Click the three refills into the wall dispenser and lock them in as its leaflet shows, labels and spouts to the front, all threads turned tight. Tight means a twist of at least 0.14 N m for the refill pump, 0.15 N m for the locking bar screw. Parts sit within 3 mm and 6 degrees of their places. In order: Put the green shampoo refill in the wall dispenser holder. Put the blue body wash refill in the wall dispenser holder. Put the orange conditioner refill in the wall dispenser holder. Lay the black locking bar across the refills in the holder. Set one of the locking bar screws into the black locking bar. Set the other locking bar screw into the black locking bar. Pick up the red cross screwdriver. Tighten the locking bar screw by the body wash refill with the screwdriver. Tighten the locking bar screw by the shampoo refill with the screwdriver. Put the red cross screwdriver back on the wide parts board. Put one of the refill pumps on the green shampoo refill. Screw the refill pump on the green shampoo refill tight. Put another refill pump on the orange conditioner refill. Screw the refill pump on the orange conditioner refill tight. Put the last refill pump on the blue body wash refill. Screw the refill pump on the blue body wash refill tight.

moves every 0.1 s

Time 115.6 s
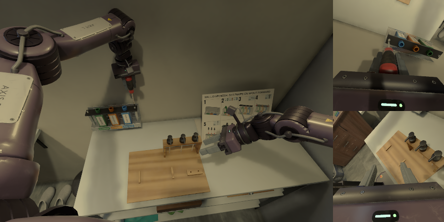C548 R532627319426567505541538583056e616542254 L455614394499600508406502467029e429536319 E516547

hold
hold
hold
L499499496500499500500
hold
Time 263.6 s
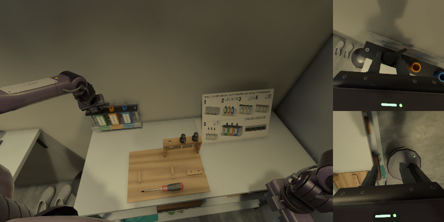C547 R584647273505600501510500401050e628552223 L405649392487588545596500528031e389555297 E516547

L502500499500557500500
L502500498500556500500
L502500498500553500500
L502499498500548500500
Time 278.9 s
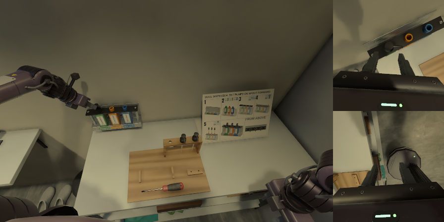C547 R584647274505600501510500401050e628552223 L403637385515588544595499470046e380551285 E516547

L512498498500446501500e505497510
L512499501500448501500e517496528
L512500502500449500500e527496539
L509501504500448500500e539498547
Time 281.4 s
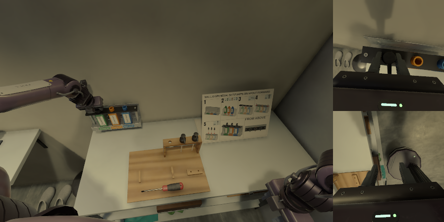C547 R584647274505600501510500401050e628552223 L405650392494588547599499513031e388553297 E516547

L500501498500510501500
hold
hold
L500501498500508500500
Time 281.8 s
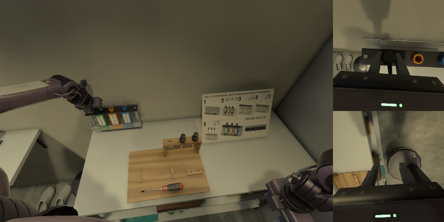C547 R584647274504600501510500401050e628552223 L404650392497588547600500507031e387552296 E516547

L500501498500513500500
L500501498499513500500
L500501498499511500500
L500501499500507500500
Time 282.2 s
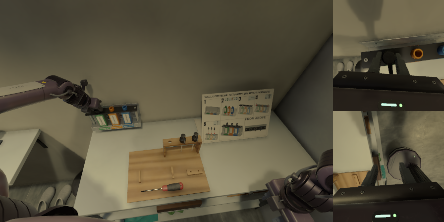C547 R584647274504600501510500401050e628552223 L405650392505588547600500491031e386552295 E516547

hold
hold
L500499499500500500500
hold
hold
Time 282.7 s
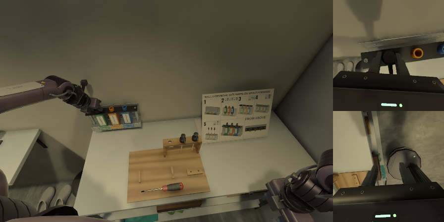C547 R584647274505600501510500401050e628552223 L405650392505588547599500490031e386552294 E516547

hold
L500499499500500500515
hold
hold
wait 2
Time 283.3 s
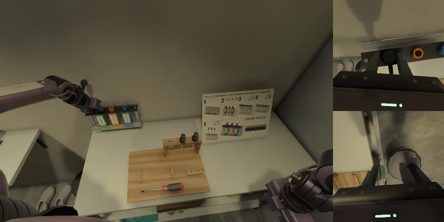C547 R584647273505600501510500401050e628552223 L405650392505588547600500490046e386552294 E516547

hold
hold
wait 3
L501499499500501500500
hold
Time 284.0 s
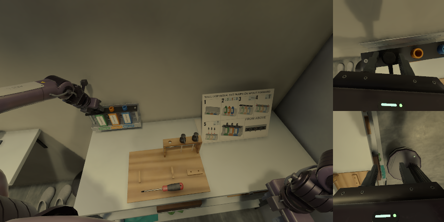C547 R584647273505600501510500401050e628552223 L405650392505588547599500489046e386552294 E516547

hold
L500490493
L499480488
L499473484
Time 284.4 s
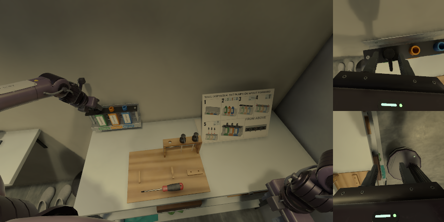C548 R584647273505600501510500401050e628552223 L404644389505588547599500489046e383551290 E516547

L501471482
L513475480
L528482479
L543490478
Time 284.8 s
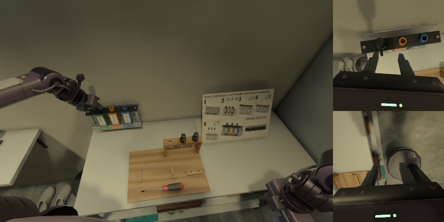C547 R584647274505600501510500401050e628552223 L413635380505588547599500489046e379551283 E516547

L553496477500498500500
L557500477500497500500
L557502478499497500500e515494526
L556503479499496500500e521491531
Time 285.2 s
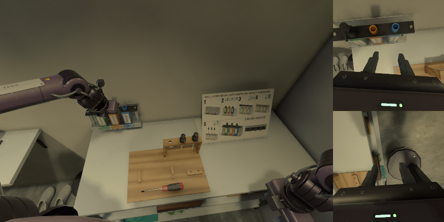C547 R584647274505600501510500401050e628552223 L437635371503588547600500494046e382550289 E516547

L556504479500496500500
L556505479500496500500
L557505479500496500500
L557506479500496500500
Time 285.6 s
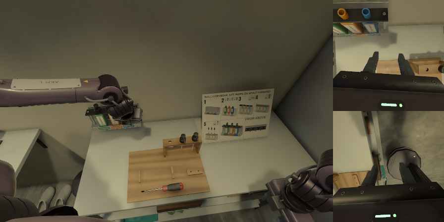C547 R584647273505600501510500401050e628552223 L463638362500588547600500500046e395548304 E516547

L556507480500496500500e551499537
L556507481500496500500e557501534
L556507481500495500500e562505530
L556508481500496500500e563509524
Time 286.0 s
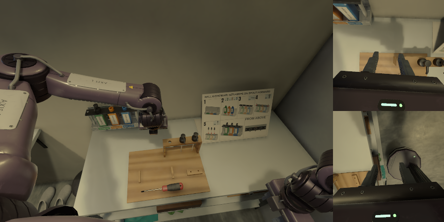C547 R583647273504600501510500401050e627552223 L487641353496588547600501506046e419549318 E516547

L556509481500496499500e564507516
L554510482500497499500e565502510
L550510484500498500500e562502504
L542510488
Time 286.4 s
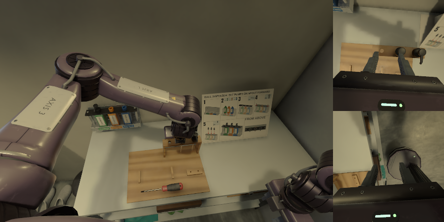C547 R583647273504600501510500401050e627552223 L511647346495588547599501510046e447551323 E516547

L532511491e538506497
L520509495e527501497
L511507499e518499498
L504504500
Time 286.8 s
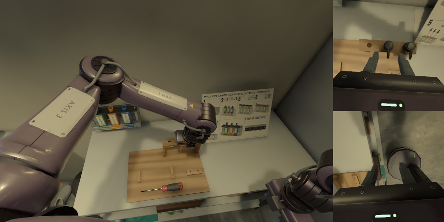C547 R583647273504600501510500401050e627552223 L519650345495588547599501510046e459551321 E516547

hold
L499499499
hold
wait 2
L498500500
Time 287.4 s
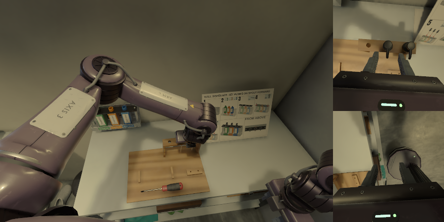C547 R583647273504600501510500401050e627552223 L520650345495588546599500510046e460551321 E516547

L497500500
hold
hold
hold
L498504502501499500500
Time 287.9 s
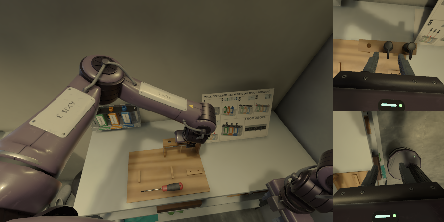C547 R583647273504600501510500401050e627552223 L519650345495588546599500510046e459551321 E516547

L497510506
L497516509
L497519510
L497519510
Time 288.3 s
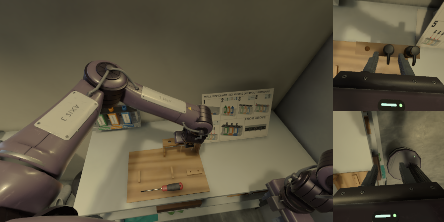C547 R583647273504600501510500401050e627552223 L519657349494588547599500511046e460555321 E516547

L497517509
L497514506
L498510505500500499480
L498508503
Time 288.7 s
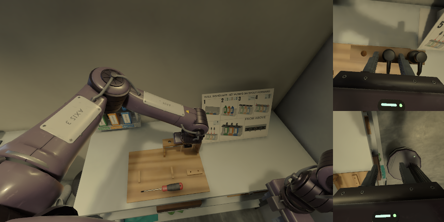C547 R583647273504600501510500401050e627552223 L518664353495588547599500511046e461559320 E516547

L498505502
hold
L499500500
hold
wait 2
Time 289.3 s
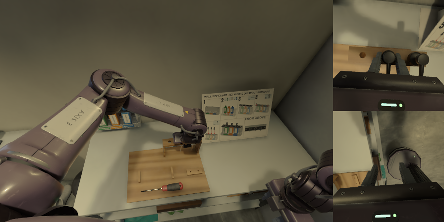C547 R583647273504600501510500401050e627552223 L518665354495588547599500511031e461560321 E516547

hold
L499489499
L499477499
L498465499e496478502
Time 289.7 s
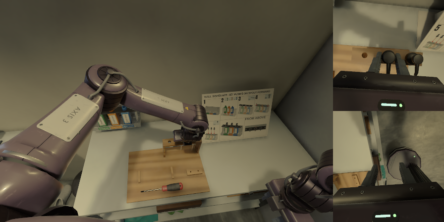C547 R583647273504600501510500401050e627552223 L518659353495588547599500511031e459557321 E516547

L498458499
L498454499
L497454500
L490455503
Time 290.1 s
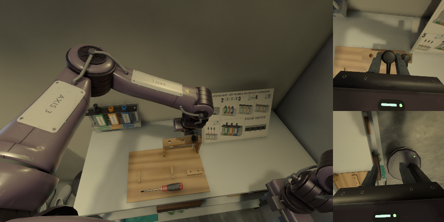C547 R583647273504600501510500401050e627552223 L517639354495588547599500511031e455546322 E516547

L480458508e482467498
L464467514e469466496
L451475518
L445481520500501500500
